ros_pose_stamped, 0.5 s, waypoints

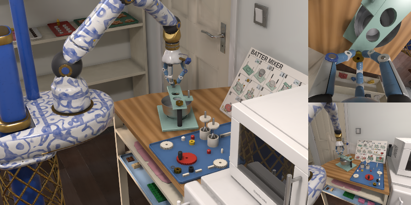R 517 54 938, 1 -1 -100, -98 21 -1, 23, tips 0 -20 146, 13 8 146, -20 11 146. Base. Camera -266 -1564 1753, 35 82 -45, 91 -41 -4
pose: {position: {x: 0.5173, y: 0.0536, z: 0.9385}, orientation: {x: 0.629, y: -0.777, z: 0.006, w: 0.001}}
gripper: {position: 0.0226}
thumb: {thumb_x: 0.0000, thumb_y: -0.0201, thumb_z: 0.1464}
index: {index_x: 0.0131, index_y: 0.0076, index_z: 0.1462}
middle: {middle_x: -0.0196, middle_y: 0.0115, middle_z: 0.1465}
base: {forward: 0.0000, left: 0.0000, turn_left: 0.000}

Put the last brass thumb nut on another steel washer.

pose: {position: {x: 0.5175, y: 0.0537, z: 0.9305}, orientation: {x: 0.629, y: -0.778, z: 0.006, w: 0.001}}
gripper: {position: 0.0075}
thumb: {thumb_x: -0.0010, thumb_y: -0.0118, thumb_z: 0.1431}
index: {index_x: 0.0037, index_y: 0.0034, index_z: 0.1418}
middle: {middle_x: -0.0064, middle_y: 0.0029, middle_z: 0.1403}
